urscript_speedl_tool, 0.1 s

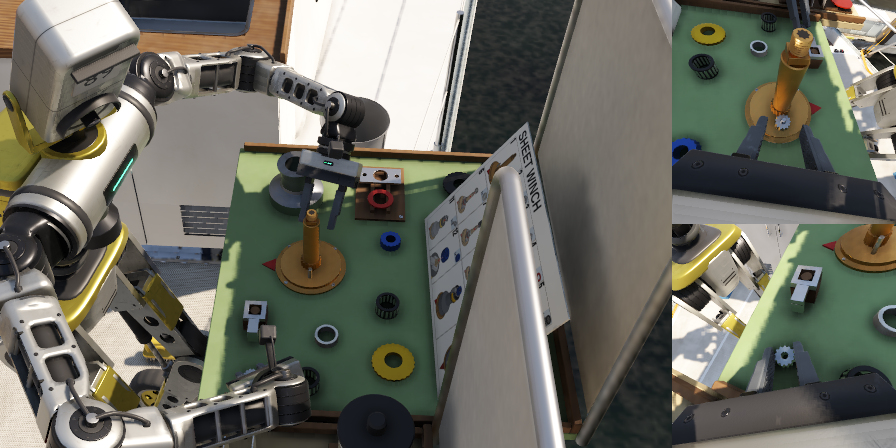R -102 1165 716, -32 71 63, 89 -1 46, 26. L 1 1116 1022, -22 71 -67, -95 0 30, 45. Base. Camera 1184, 2 74 67, 100 -3 0

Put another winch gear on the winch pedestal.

speedl(in_tool([0.007, 0.001, -0.006, 0.00, 0.00, 0.00]), a=5) # right
rq_move(255) # right
speedl(in_tool([-0.005, -0.001, -0.005, 0.03, 0.00, -0.03]), a=5) # left
rq_move(150) # left
set_base([0.000, 0.000, 0.00])
